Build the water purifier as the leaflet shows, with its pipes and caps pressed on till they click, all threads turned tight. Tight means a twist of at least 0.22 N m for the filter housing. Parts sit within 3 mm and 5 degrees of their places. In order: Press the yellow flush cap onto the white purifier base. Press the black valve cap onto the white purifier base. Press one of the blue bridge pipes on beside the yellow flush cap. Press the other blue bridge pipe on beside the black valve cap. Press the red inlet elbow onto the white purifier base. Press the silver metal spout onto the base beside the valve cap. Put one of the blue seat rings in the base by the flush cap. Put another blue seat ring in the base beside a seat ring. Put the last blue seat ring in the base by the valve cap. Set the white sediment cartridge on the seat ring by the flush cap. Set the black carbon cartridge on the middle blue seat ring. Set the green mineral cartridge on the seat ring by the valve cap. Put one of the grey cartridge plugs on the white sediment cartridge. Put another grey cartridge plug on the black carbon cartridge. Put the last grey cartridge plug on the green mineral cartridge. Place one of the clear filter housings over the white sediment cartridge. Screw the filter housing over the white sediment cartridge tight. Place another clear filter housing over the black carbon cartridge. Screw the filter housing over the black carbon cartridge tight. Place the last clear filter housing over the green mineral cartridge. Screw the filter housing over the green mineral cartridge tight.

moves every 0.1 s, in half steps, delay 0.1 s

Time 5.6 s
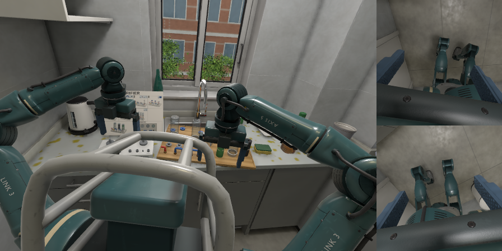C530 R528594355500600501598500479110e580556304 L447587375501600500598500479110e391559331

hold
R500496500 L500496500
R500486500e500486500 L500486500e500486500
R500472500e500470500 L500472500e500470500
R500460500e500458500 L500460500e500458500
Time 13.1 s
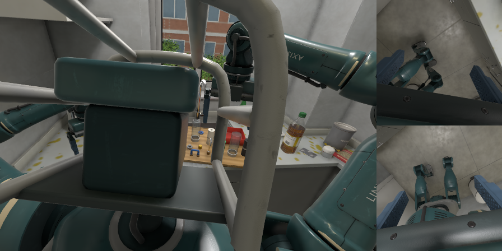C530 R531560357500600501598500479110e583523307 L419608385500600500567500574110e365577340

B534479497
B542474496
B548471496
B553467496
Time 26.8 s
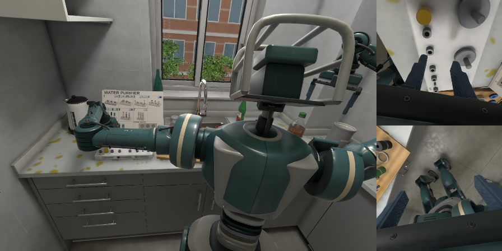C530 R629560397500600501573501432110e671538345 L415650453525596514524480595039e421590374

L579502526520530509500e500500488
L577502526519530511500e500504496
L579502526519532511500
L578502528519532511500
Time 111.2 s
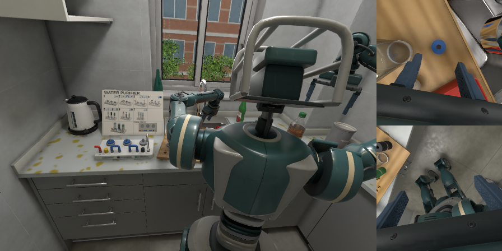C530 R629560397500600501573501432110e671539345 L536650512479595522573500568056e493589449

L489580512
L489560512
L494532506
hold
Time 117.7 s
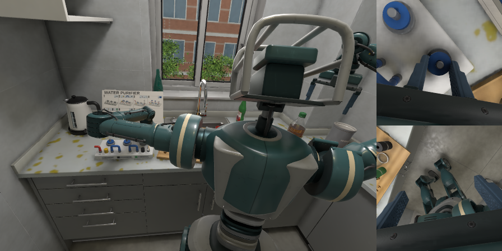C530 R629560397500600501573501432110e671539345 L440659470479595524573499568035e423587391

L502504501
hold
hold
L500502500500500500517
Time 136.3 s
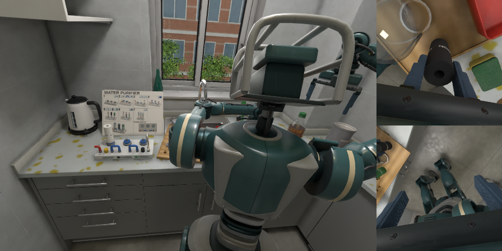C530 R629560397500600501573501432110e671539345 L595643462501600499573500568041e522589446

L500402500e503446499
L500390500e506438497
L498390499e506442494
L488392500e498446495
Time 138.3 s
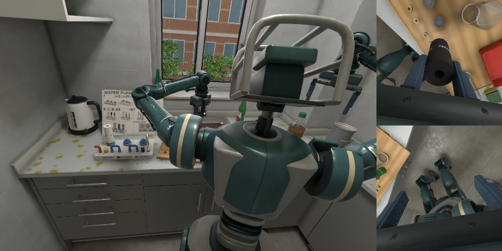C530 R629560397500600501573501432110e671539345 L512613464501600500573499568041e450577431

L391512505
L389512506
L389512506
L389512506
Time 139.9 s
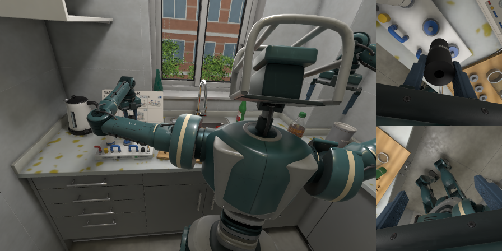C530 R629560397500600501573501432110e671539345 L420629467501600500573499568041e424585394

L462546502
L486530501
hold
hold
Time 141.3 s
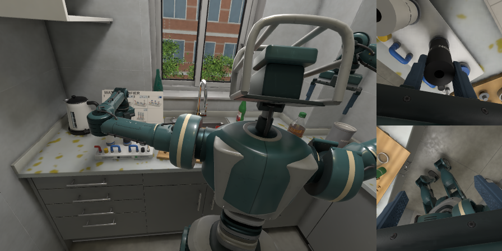C530 R629560397500600501573501432110e671539345 L417640467501600500573499568041e424586393

L500500500500500500514
hold
hold
hold
hold
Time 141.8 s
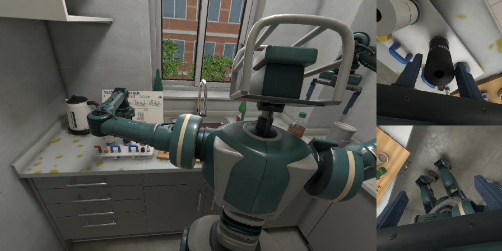C530 R629560397500600501573501432110e671539345 L417640467501600500573499568055e424586393

hold
L500476500
L504450500500500500505
L524430498
L549430495
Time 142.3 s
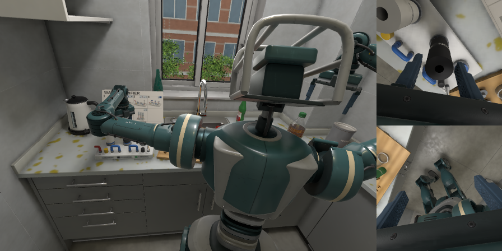C530 R629560397500600501573501432110e671539345 L419631467501600500573499568055e424585393

L577448493
L600472490
L612490490
L612500490
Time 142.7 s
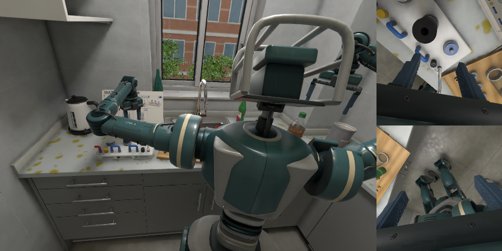C530 R629560397500600501573501432110e671539345 L435624465500600500573499568060e424585394

L613506491
L612508490
L614510489e514498536
Re501496498 L614510489e518494542
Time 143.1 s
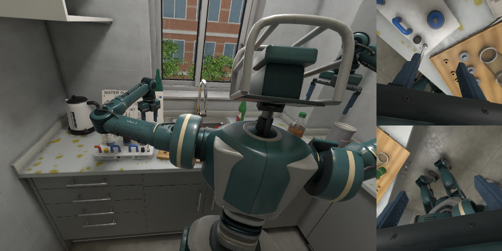C530 R629560397500600501573501432110e671539345 L459625464500600500573500568060e426585400

L612510490e523494548
L609508490e529496553
L610508489e534496561
L612508490e540494564
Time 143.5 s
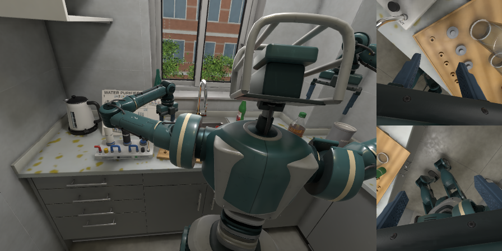C530 R629560397500600501573501432110e671539345 L486627462501600500573500568060e432584412

L612510490
L612510490
L612510490
L612508490
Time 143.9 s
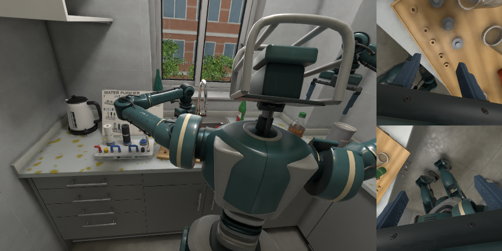C530 R629560397500600501573501432110e671539345 L507629460501600499573500568060e444583427

L611508491
L609510490
L609512490e587494554
L607514489
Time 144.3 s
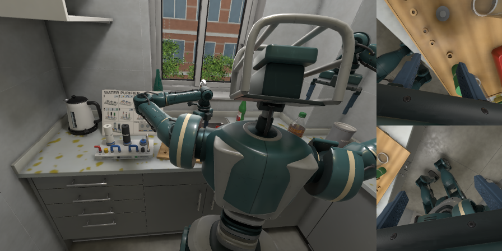C530 R629560397500600501573501432110e671539345 L530631458501600499573500568060e461583440

L604520490
L598528489
L577534493
L550534496
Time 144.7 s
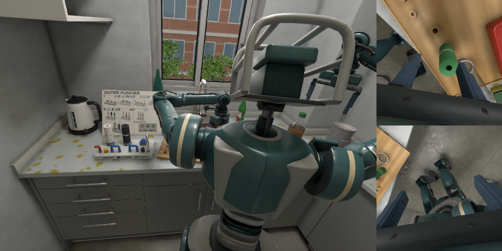C530 R629560397500600501573501432110e671539345 L552635456500600499573501568060e480585447

L523524497
L507508499
hold
hold
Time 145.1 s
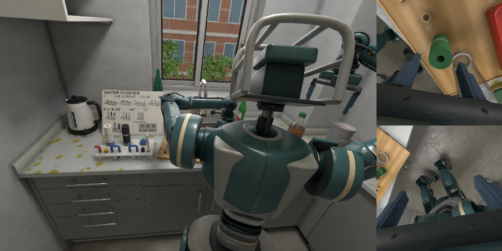C530 R629560397500600501573501432110e671539345 L556639456501600499573500568060e482587448

L499516502
L498534503
L498544503
L499540502
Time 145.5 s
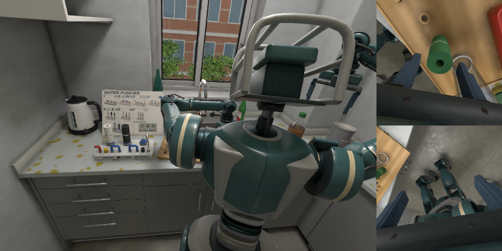C530 R629560397500600501573501432110e671539345 L556646457501600499573500568060e482590448

L500532500
L501520498
L501510498
L500504500
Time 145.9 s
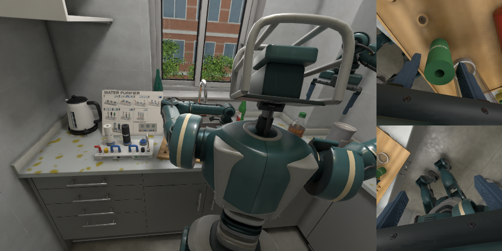C530 R629560397500600501573501432110e671539345 L556650456501600499573500568060e482592447

hold
L500500500500500500471
hold
hold
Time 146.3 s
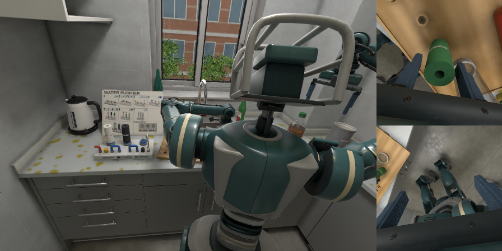C530 R629560397500600501573501432110e671539345 L556650457501600499573500568042e482592447

hold
hold
hold
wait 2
L492480502e491482500
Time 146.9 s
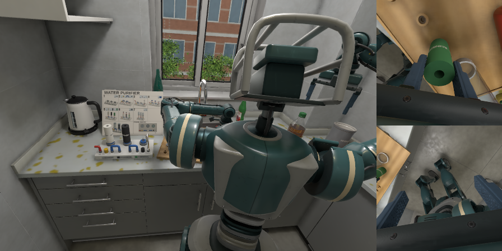C530 R629560397500600501573501432110e671539345 L556650456501600499573500568041e482592447

L479458504
L452448507
L425450510
L405460513
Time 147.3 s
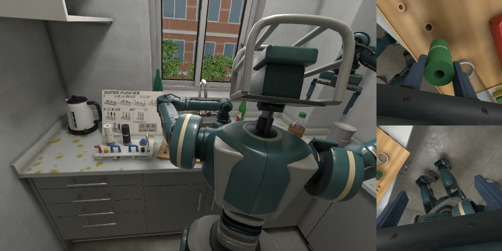C530 R629560397500600501573501432110e671539345 L547641458501600499573500568041e473587445

L398470514
L396478513
L395482514
L394486513e421490444
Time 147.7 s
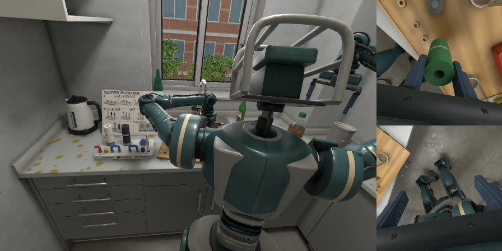C530 R629560397500600501573501432110e671539345 L522635461501600499573500568041e454586436

L394488513e426488440
L394490513
L393490515
L393488515
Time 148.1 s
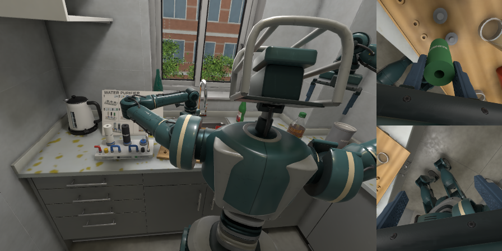C530 R629560397500600501573501432110e671539345 L499633463501600499573499568041e440585422

L394488513
L395488514
L395490514
L394490513
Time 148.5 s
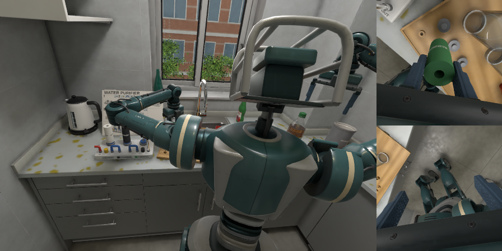C530 R629560397500600501573501432110e671539345 L480631466501600500573499568041e431585410

L396490513
L395492514
L395496514
L398502514
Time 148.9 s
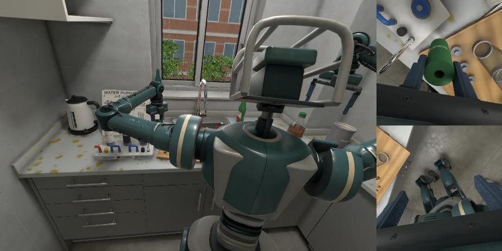C530 R629560397500600501573501432110e671539345 L454629468501600500573499568041e427586401

L404508512
L425518510
L450526506501500503500
L477520503
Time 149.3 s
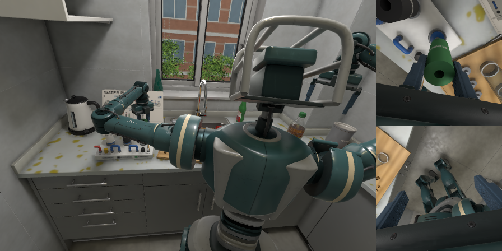C530 R629560397500600501573501432110e671539345 L441633470501600500573500568041e425586398

L493506501
hold
hold
L503508499
L505518498
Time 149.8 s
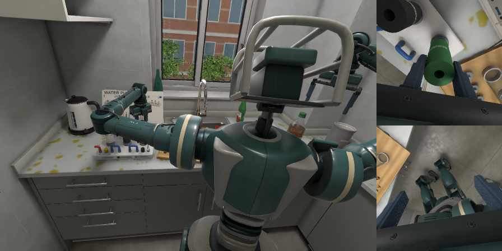C530 R629560397500600501573501432110e671539345 L440634470500600500573500568041e425586397

L505524498
L503524499501500498500
L500520500
L500516500
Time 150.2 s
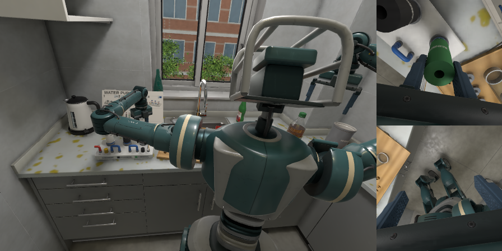C530 R629560397500600501573501432110e671539345 L441639470501600500573499568041e425586397

hold
hold
hold
L500502500500500500514
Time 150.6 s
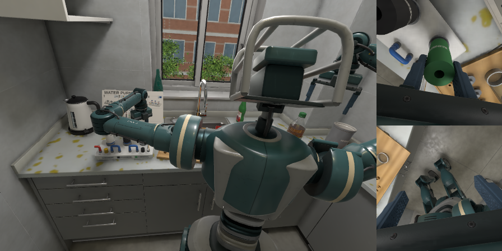C530 R629560397500600501573501432110e671539345 L441640470501600500573499568041e425586397

hold
hold
hold
hold
